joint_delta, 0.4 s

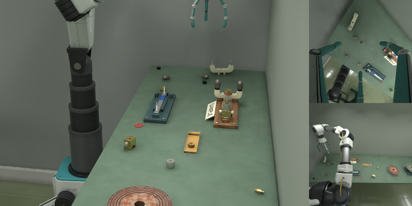R joints 122 8 -118 66 -53 83 -46, 575 68 288, 0 1 -100, 8 -100 -1, 140, tips 0 -76 200, 66 38 200, -66 38 200. Torso joints 372. Base. Camera 481 -2004 795, -6 91 -40, 100 7 -1

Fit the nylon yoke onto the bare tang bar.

R431444486428488456487466t500518500i485491500m515491500 B500500500
